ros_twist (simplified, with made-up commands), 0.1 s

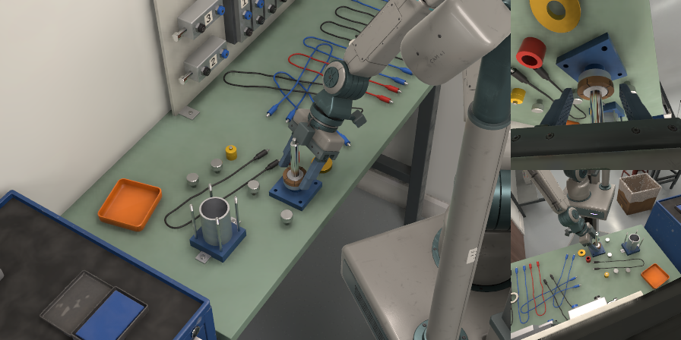R 403 215 57, -11 52 -85, -98 -21 0, 64. Base. Camera -678 629 1336, 65 -20 -74, -34 -94 -5

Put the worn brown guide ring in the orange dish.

twist: {linear: {x: 0.000, y: 0.000, z: 0.000}, angular: {x: 0.00, y: 0.00, z: 0.00}}
gripper: {position: 0.046}
cmd_vel: {linear: {x: 0.000, y: 0.000}, angular: {z: 0.00}}
